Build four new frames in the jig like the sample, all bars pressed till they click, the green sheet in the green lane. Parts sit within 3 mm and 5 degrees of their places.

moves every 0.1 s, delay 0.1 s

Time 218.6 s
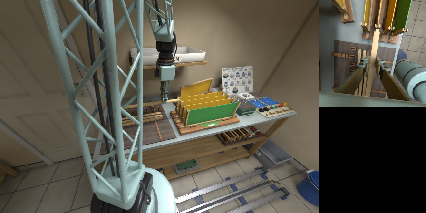C537 R512601405498600501526501403020e487447313 E394537

R551485516
R553492516
R555499517
R555502518
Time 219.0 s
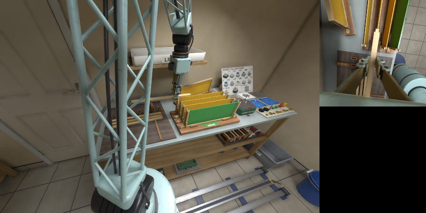C537 R533595412498600500526501403020e494448317 E394537

R555504518
R554504518
R554504518
R554503518
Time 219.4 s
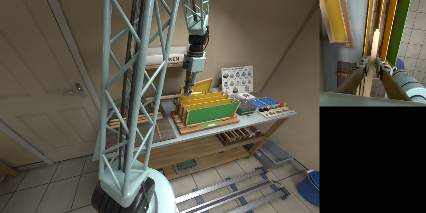C537 R555596419498600500526500403020e505453327 E394537

R555503517
R555503516
R555504516501500497500
R555504516
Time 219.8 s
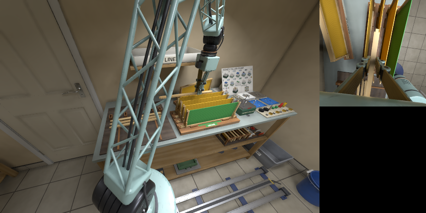C537 R577596426498600500526500403020e517460337 E394537

R555505518
R553505521
R545507526
R537507528
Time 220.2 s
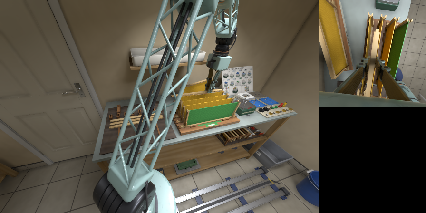C537 R596597432499600500526500403020e530468346 E394537

R528508527
R520508522
R511508516
R506508510
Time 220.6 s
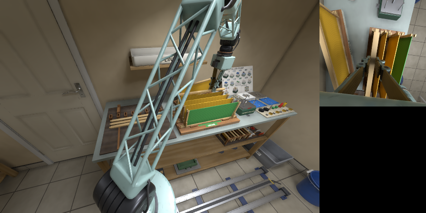C537 R609600443500600500526500403020e540477355 E394537

hold
R501503502
hold
hold
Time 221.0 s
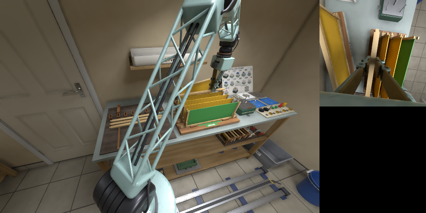C537 R610602445501600501526500403020e541479357 E394537

hold
hold
R499504500
R499507500500500501500
R500509500
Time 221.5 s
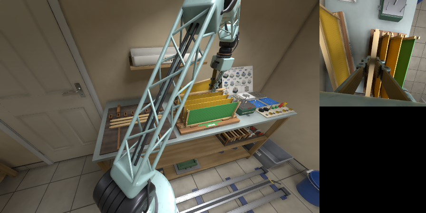C537 R610603445501600501526500403020e541479357 E394537

R500509500
R500508500
R500508500
R500507500
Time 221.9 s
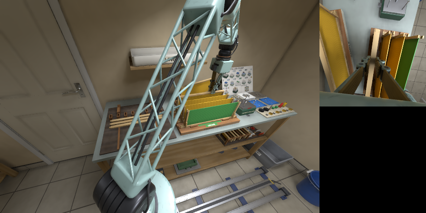C537 R610606445500600500526500403020e542480358 E394537

R500507500
R500509500
R500511501
R500512501
hold
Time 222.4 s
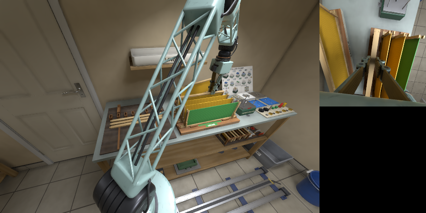C537 R610607446500600501526501403020e542481359 E394537

hold
R499506500
R499501500500500500510
R498500500500500500504
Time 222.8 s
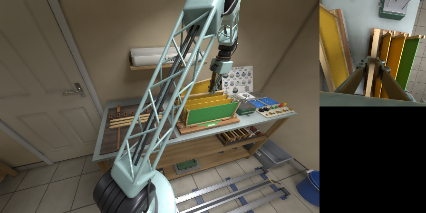C537 R610607445500600501526501403020e542480358 E394537

hold
hold
hold
hold
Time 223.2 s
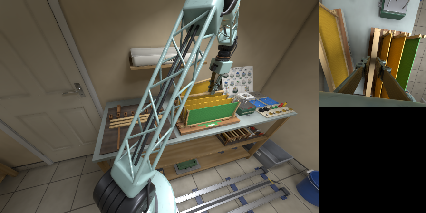C537 R609607445500600501526501403024e541480358 E394537

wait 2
R500491500
R499483497
R492480488
R484486478
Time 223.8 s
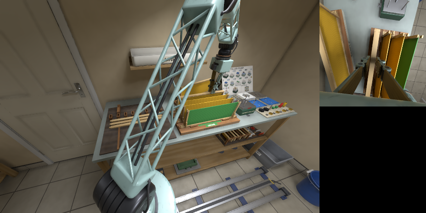C537 R609605445500600501526501403024e540479357 E394537

R471492469
R461496466
R450498471
R445498478
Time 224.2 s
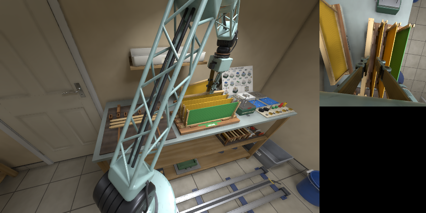C537 R599600434501600502526502403024e532469346 E394537

R443498485
R442499488
R441500490
R441500490
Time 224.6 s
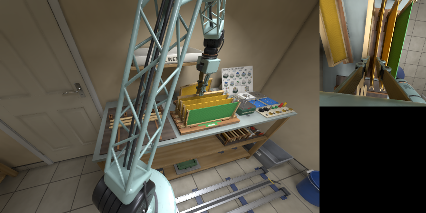C537 R575600426502600502526501403024e517460337 E394537

R441501488
R442503487
R442505486
R443507485
